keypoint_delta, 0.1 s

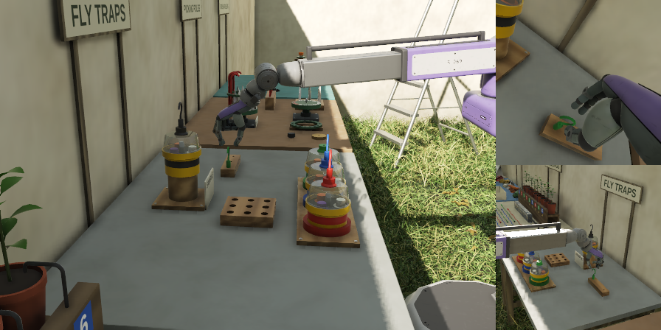R -57 411 1527, 0 100 0, -98 0 21, 29, tips 15 26 122, 24 69 123, 6 69 123, -8 31 79, -18 32 71. Base. Camera 521, 0 30 95, 100 0 0

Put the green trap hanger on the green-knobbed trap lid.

R501520499499499501499499501t500500500i500500500m500500500r499500499l501500500 B500500500
